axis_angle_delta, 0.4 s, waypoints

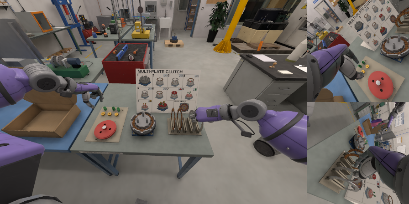R 442 -127 1002, 49 10 -86, -21 98 0, 13, tips 15 33 125, 24 61 125, 7 60 126, -10 40 65. L 368 381 1073, 0 0 -100, -98 22 0, 22, tips 15 -21 125, 15 -72 126, 6 -43 74, -10 -40 66. Base. Head 14 45. Camera 83 19 1437, 69 17 -70, 24 -97 0

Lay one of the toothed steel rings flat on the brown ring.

right position: 1.3 0.1 -2.2; gripper: 1.4; thumb: 0.0 0.0 0.0; index: 0.0 0.0 0.1; middle: 0.0 0.0 0.0; ring: 0.0 0.0 0.1
left position: 0.0 0.0 0.0; gripper: 2.1; thumb: 0.0 0.0 -0.1; index: 0.0 -0.1 -0.1; middle: 0.0 0.0 0.0; ring: 0.0 0.0 0.0
base: 0.0 0.0 0.0
